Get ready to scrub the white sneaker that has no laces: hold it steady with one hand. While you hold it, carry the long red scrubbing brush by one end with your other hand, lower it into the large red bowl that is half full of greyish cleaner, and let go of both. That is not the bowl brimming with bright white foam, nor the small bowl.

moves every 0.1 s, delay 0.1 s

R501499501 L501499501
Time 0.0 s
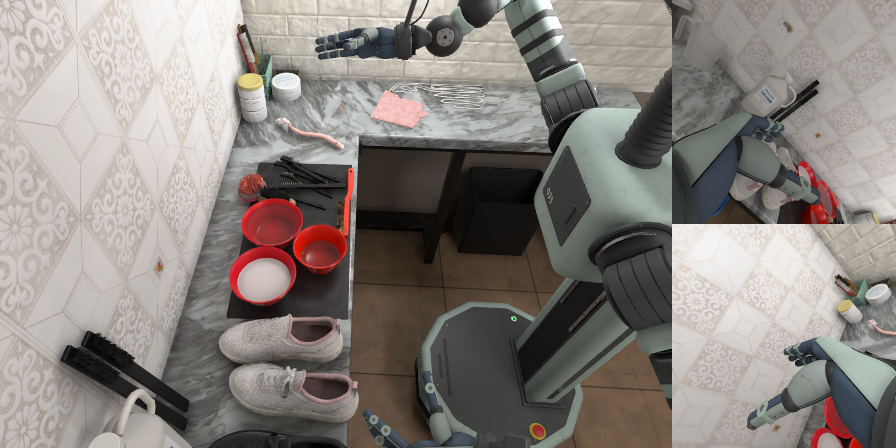C551 R498608438415492448449539577081t513490603i518589604m503590605r489590602e592601491 L522661298453496588584467543081t513510603i518411604m503411605r489410602e636667264

hold
Li501500500r500509501
Lm501500500r500536496
Li502500500m502500500r502554473
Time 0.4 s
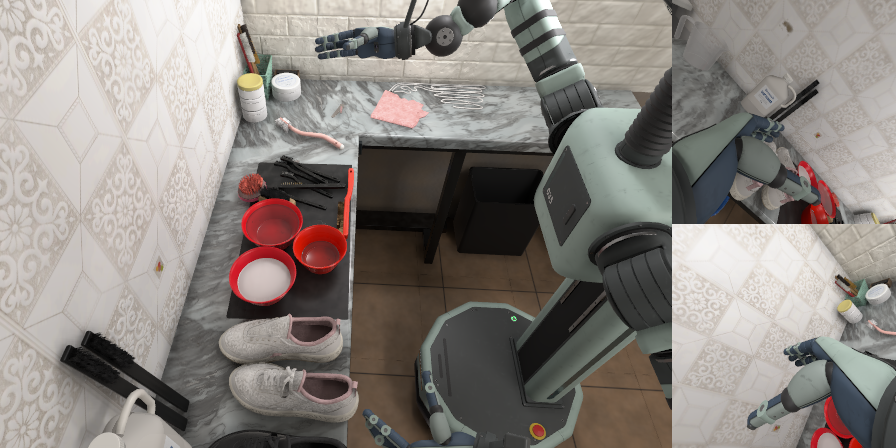C551 R498608438415492447449539577081t513490603i518589604m503590605r489590602e592601491 L522661298453496588584467543081t513510603i518411604m503411605r489416603e636667264

Lr502543457
Lr502520463
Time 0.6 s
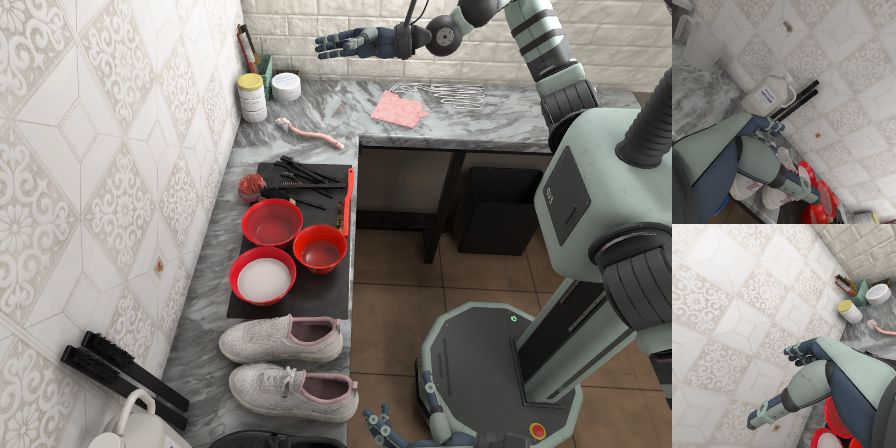C551 R498608438415492447449539577081t513490603i518589604m503590605r489590602e592601491 L522661298453496588584467543081t513510603i519411604m505411605r490458587e636667264

hold
Lr500501494
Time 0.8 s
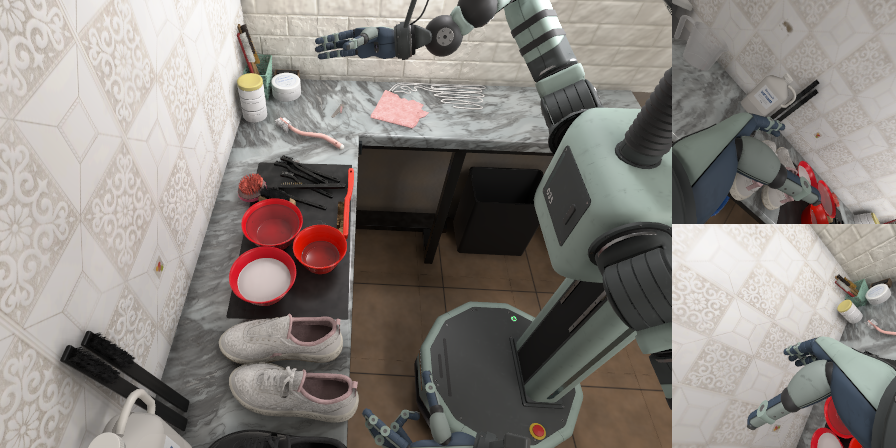C551 R498608438415492447449539577081t513490603i518589604m503590605r489590602e592601491 L522661298453496588584467543081t513510603i520411604m505411605r491467562e636667264

R502500501 Li500501501r500499495
R503505504501499500500t500503501i500497501m500496500r500496500 L500501504497500501500t500497501i500506501m500504500
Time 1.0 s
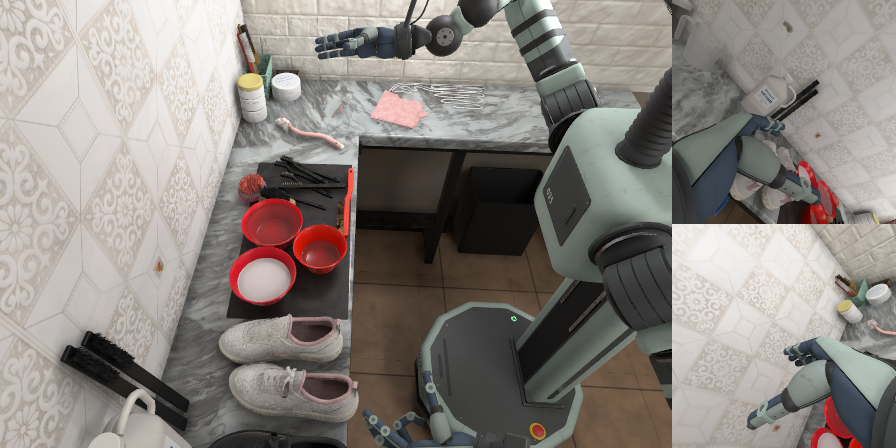C551 R498608438415492447449539577081t513490603i518589604m503590605r489590602e592601491 L522661298453496588584467543081t513511603i520411604m505411605r491467559e636667264

R504513510504498500500t500507501i500493501m500493500r500493500 L497504511493501501500t500493501i500510501m500507500
R506524517507496500500t500510501i500490501m500490500r500490500 L494507518489501501500t500490501i500511500m500510500
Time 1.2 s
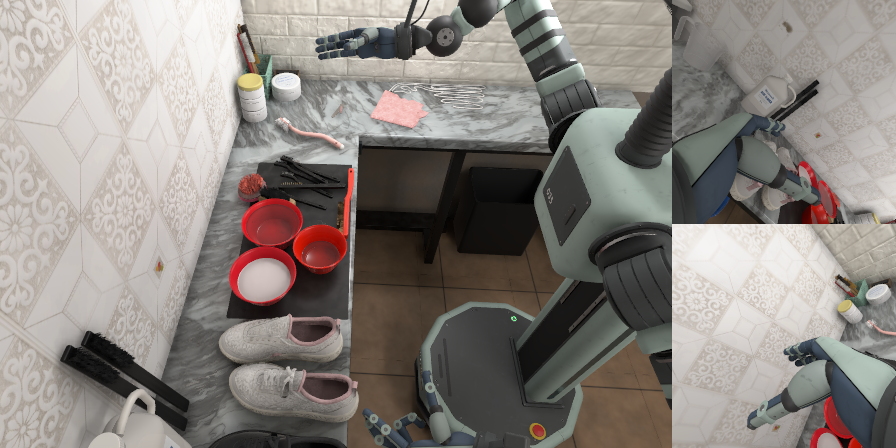C551 R498609438416493446448538577081t513491604i518587605m503587605r490587602e593603494 L522662299453498588584469544081t513509604i520416606m505413605r491466556e635666263

R507532523510493499500t500511500i500490500m500489500r500490500 L492509523485502502500t500489500m500511500
R508538528514491499500t500511500i500490500m500489500r500489500 L491509525481502502500t500489500i500506499m500511500
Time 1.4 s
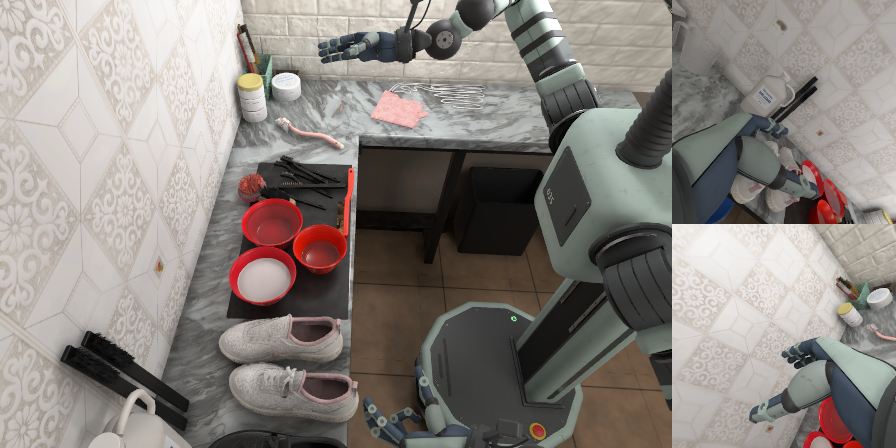C551 R499615442418497443445533577070t513498605i518580606m503581605r490581602e597611500 L520664303454506589585474546068t513502605i520424606m505419605r491466555e632664262

R509542530517490499500t500505500i500498500m500498500r500495500 L490510526477502502500t500494500i500501500m500503500
R510543530519489499500t501518499i500490500m500494500r500496500 L490511527475502503500t501482499i500509500m500509499r500500498
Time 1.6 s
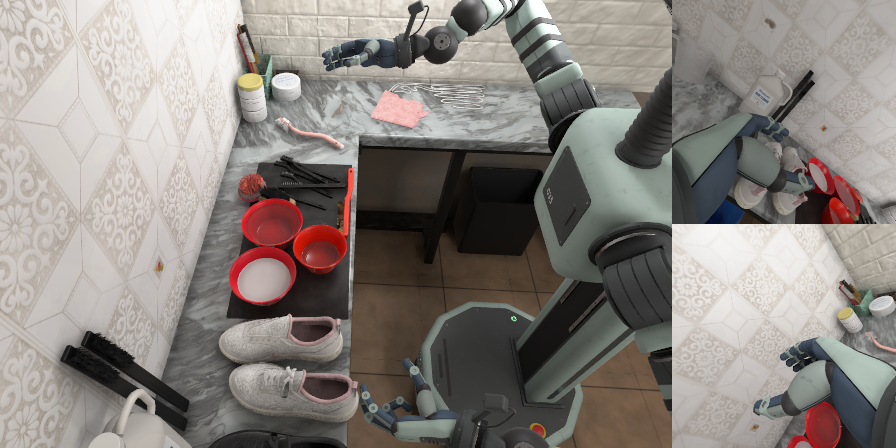C551 R501624448422504438440525576057t513505605i518574606m503574605r490574602e604622506 L518667308455518588586483548057t513496604i520426605m505426605r491466555e627660259

R509543529521487498500t500502500i500499500m500498500 L490511526475503503500t500498500i500502500m500502500r501500500
R508543529522487498500t500508500i500496500m500496500 L491510524475503503500t500490500i500505500m500506500r500500499
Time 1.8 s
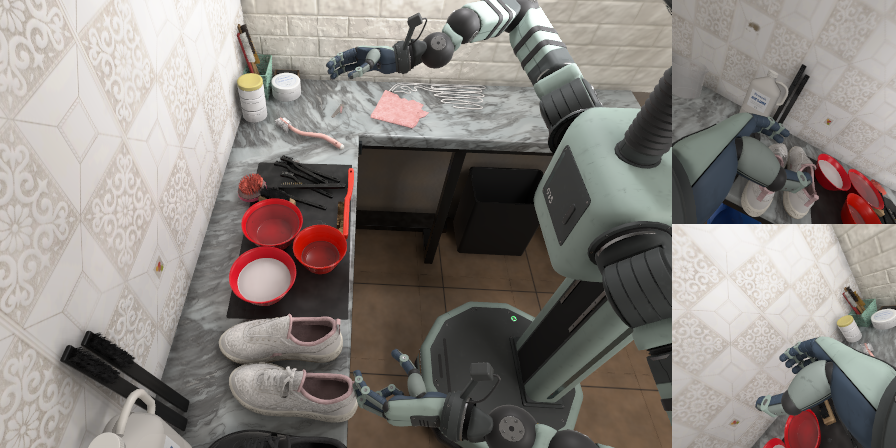C551 R503634454428515432434516574047t513512605i518570606m503573605r490573602e611632509 L515670314456534583587494548045t513488604i520430606m505429605r491466555e621656258

R508544527523486499500t499494500i500502500m500499500 L492510524476502503500t499506500i500497500m500498500r500500501
R509545527524486499500 L492511524476502503500i500498500
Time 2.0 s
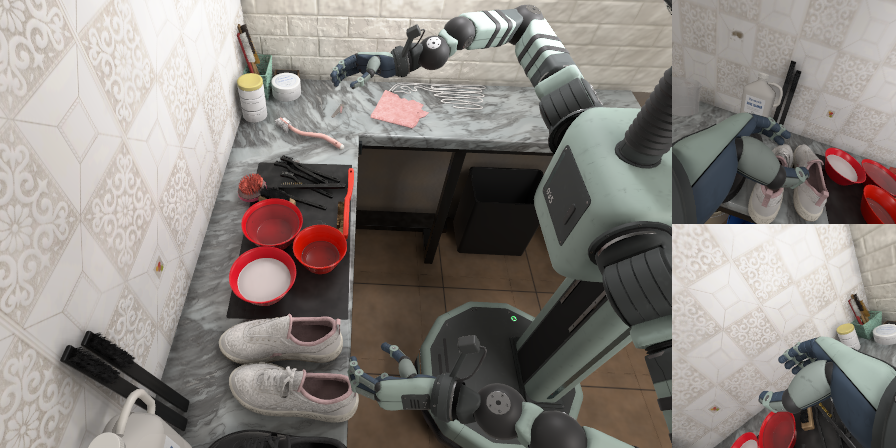C551 R505644460435527429427505568046t513513605i518570606m503571605r490572602e617639510 L513673319457548577589505546043t513486605i520431605m505431605r492466555e614650256

R508545527524486498500m500501500 L492511524475503502500
R508545525524486497500t500497500 L492511523475503502500
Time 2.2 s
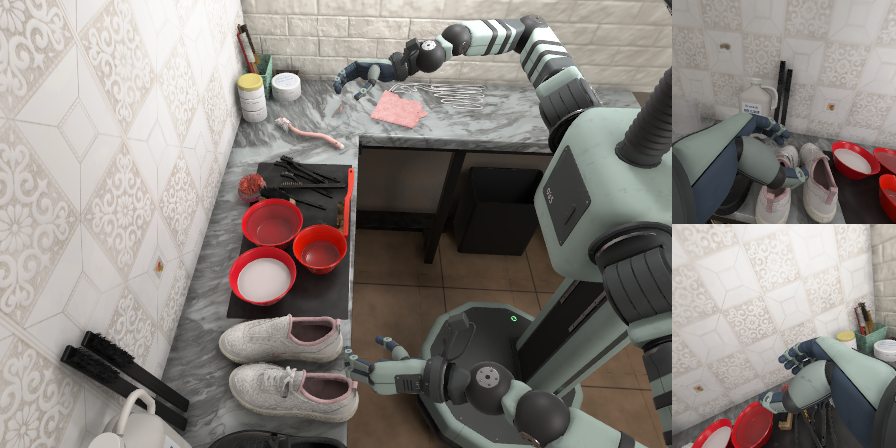C551 R507654466443540428420495560050t512509605i518571606m503571605r490572602e621643510 L511676324457560568589515543049t512491604i520429605m505429605r492466555e606643256

R507544524523486498500 L492512524475502503500
R507545523523486498500 L492513524475503503500
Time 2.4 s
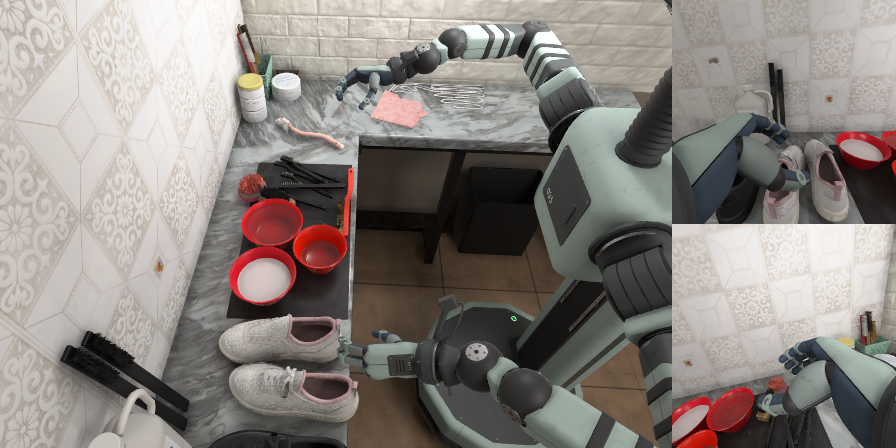C551 R509665471452554431414487549052t512507605i518571606m503572605r490572602e622645510 L509679328458571556590524537051t512492604i520429605m505428605r492466555e595635259

R507546523523486498500 L492514524476503503500
R507546521522487498500 L492515523477502503500
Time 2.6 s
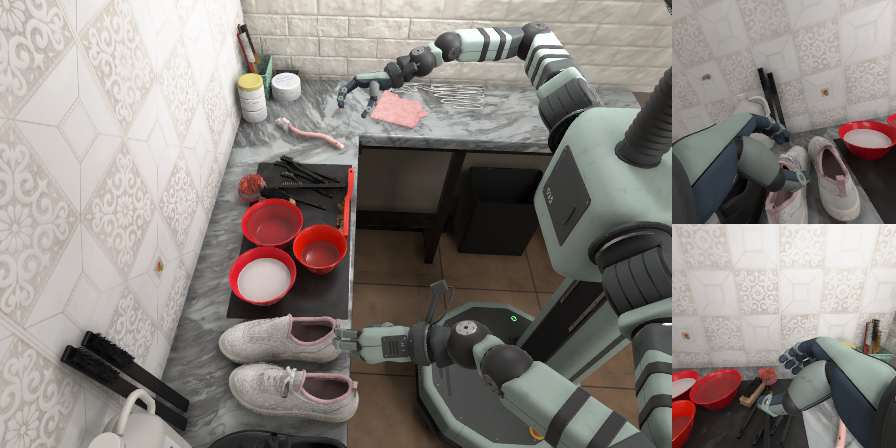C551 R510675476460565436409481537052t512507605i518571606m503572605r490572602e622645510 L507682333457580543590533529051t512492604i520429605m505428605r492466555e584628264

R507546520520488498500 L493515523478502502500
R506543517517489499500 L494515521480502502500
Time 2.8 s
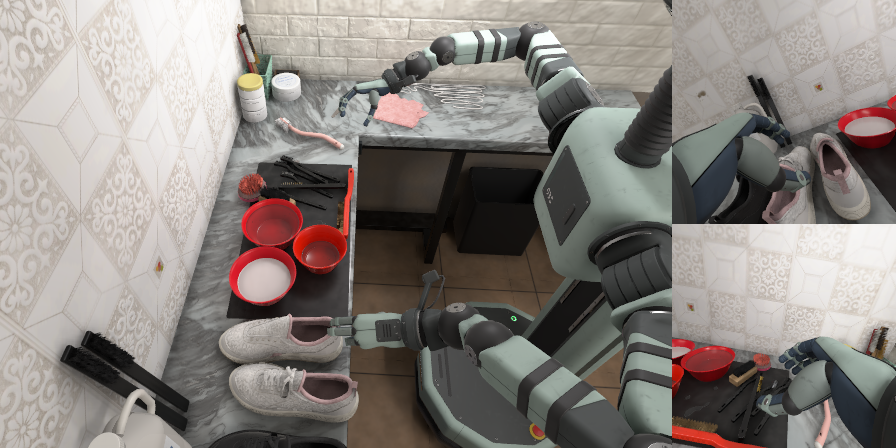C551 R512686481467575443406477525052t512507605i518571606m503572605r490572602e621644510 L506686337456585529590539522051t512492604i520429605m505428605r492466555e572621273

R506540515515491499500 L494515520482502502500
R505534512513493499500 L495515517485502502500
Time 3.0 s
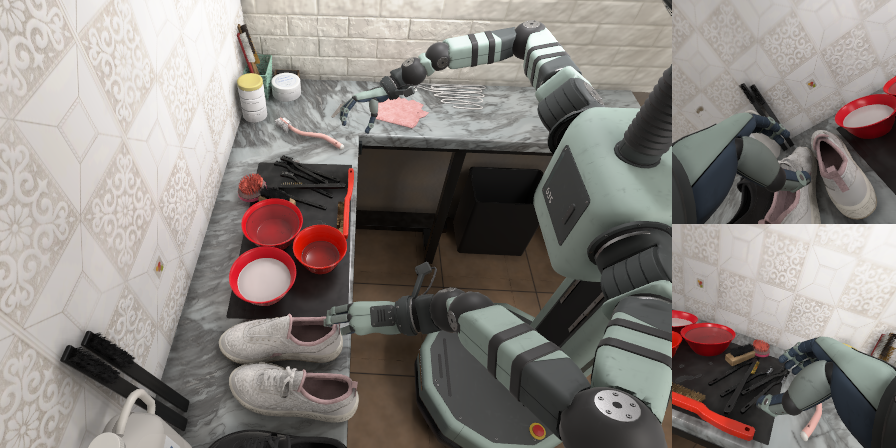C551 R513696485472582450404476514052t512507605i518571606m503572605r490572602e618643510 L504689342455588517589543514051t512492604i520429605m505428605r492466555e562617284

R504529509510495499500 L496514515487502502500
R503524505507496499500 L497514511489501501500
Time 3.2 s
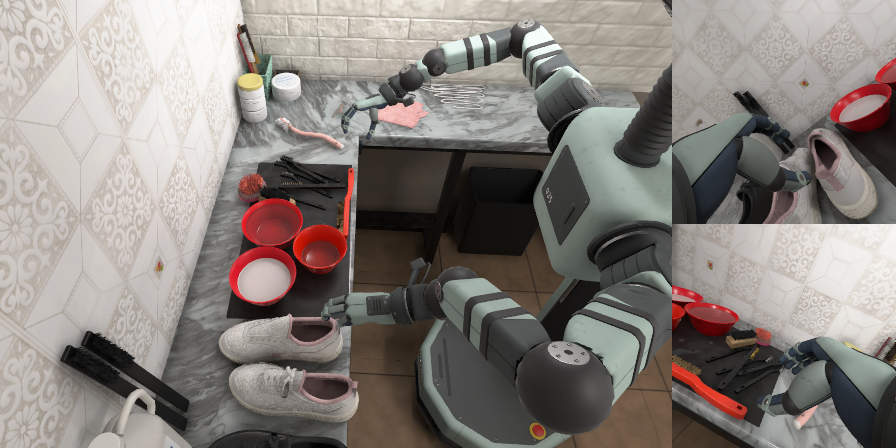C551 R514703488475586456403476507052t512507605i518571606m503572605r490572602e616642510 L503692345454588508589546508051t512492604i520429605m505428605r492466555e555617293

R503519504505497500500 L498512508492500501500
R502511502503498500500 L499508505495500501500
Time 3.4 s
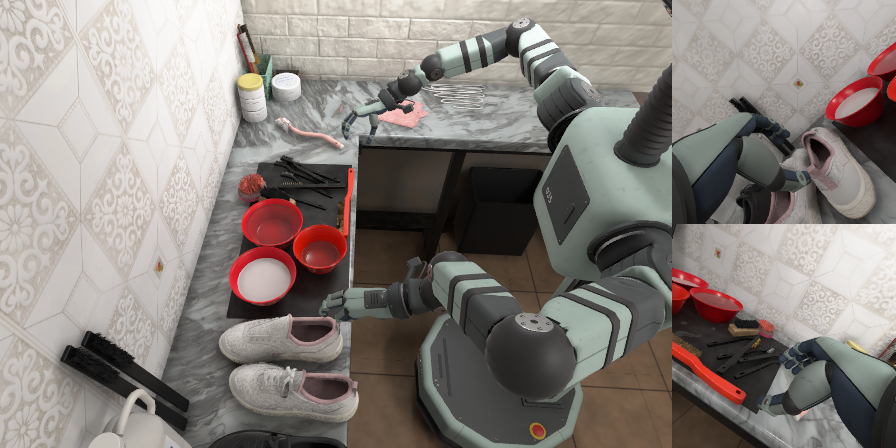C551 R515708490477588460403476503052t512507605i518571606m503572605r490572602e614642510 L502695347453588502588547503051t512492604i520429605m505428605r492466555e551620300

hold
hold
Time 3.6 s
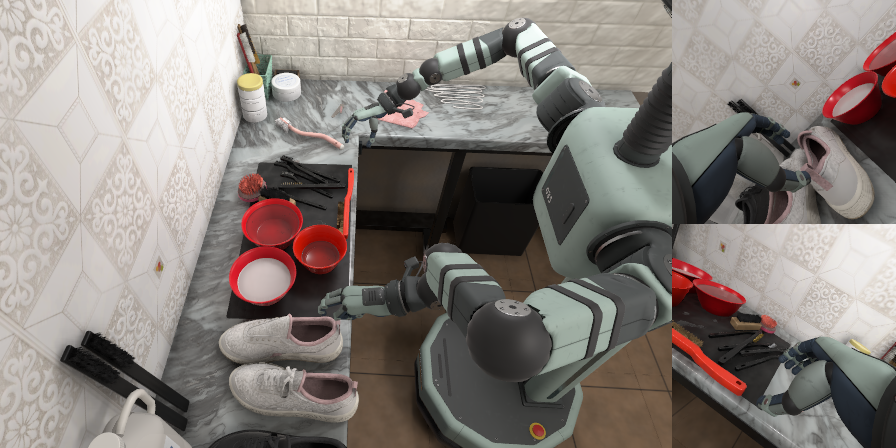C551 R515711490477589461403476502052t512507605i518571606m503572605r490572602e613642510 L501697348453588499588547502051t512492604i520429605m505428605r492466555e549621302

hold
R501499499
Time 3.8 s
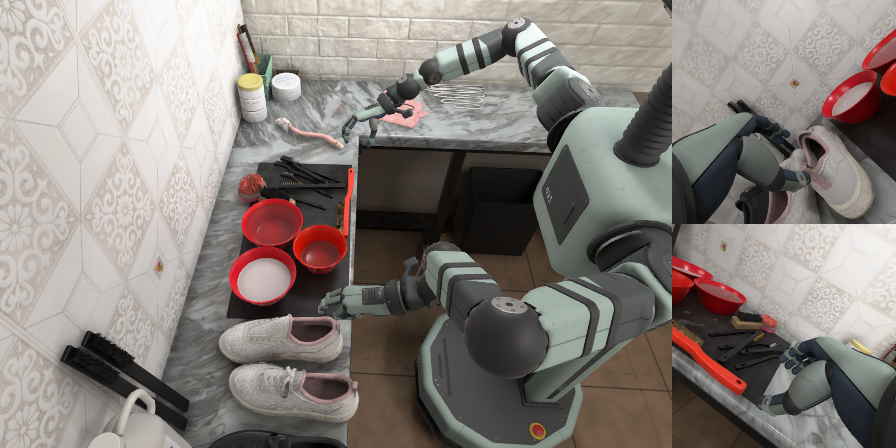C551 R515710490477589461403476502052t512507605i518571606m503572605r490572602e613642510 L501697348452588499588548502051t512492604i520429605m505428605r492466555e549621302

hold
hold
